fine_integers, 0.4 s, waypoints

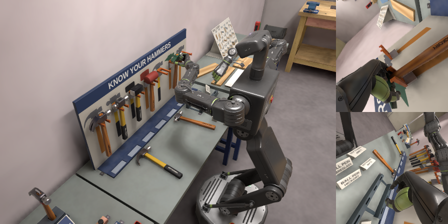R 357 -374 200, 35 0 -94, 0 100 0, 17, tips 15 25 124, 16 69 125, 6 44 75, -10 40 66, -21 39 60. L 623 -247 358, 100 0 -4, 0 100 6, 34, tips 15 -11 124, 17 -78 125, 6 -43 73, -10 -40 65, -21 -39 58. Base. Camera -203 1145 1186, 43 -66 -62, -85 -53 -2
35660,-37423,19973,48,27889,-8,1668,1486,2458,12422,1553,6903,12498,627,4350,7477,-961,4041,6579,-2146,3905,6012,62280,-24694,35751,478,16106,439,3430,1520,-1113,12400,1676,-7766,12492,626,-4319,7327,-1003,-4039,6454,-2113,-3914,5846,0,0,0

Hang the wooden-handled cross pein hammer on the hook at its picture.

35657,-37430,19982,56,27877,0,1654,1499,2454,12419,1542,6917,12496,622,4346,7482,-962,4039,6521,-2129,3907,6025,62213,-24944,35988,457,16099,368,2691,1542,-1756,12397,1498,-7610,12506,638,-4324,6862,-1001,-4060,6028,-2116,-3974,5427,-3,-15,0
